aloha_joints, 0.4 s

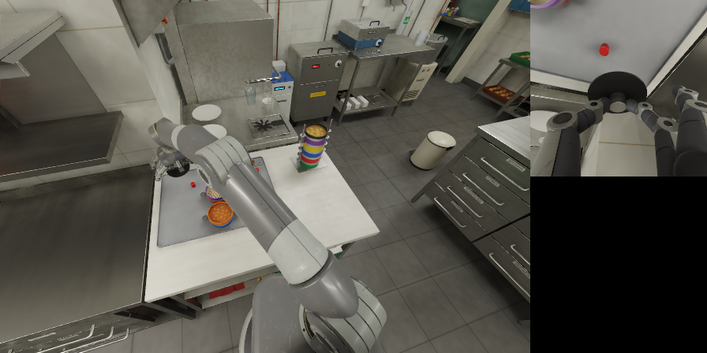R joints -43 60 1 54 -16 50 -90, 675 571 988, 30 25 -92, -53 85 6, 22, tips 0 -25 175, 30 96 176, 0 20 178, -30 96 175. Torso joints 824. Base. Camera 17 156 1689, 64 -1 -77, -1 -100 0
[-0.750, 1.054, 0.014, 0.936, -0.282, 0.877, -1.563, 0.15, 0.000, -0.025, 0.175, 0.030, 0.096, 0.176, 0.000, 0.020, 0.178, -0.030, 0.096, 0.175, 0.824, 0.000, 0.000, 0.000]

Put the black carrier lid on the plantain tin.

[-0.671, 0.870, -0.015, 1.184, -0.265, 0.812, -1.482, 0.05, 0.000, 0.002, 0.162, 0.030, 0.095, 0.176, 0.000, -0.022, 0.154, -0.030, 0.094, 0.176, 0.825, 0.000, 0.000, 0.000]
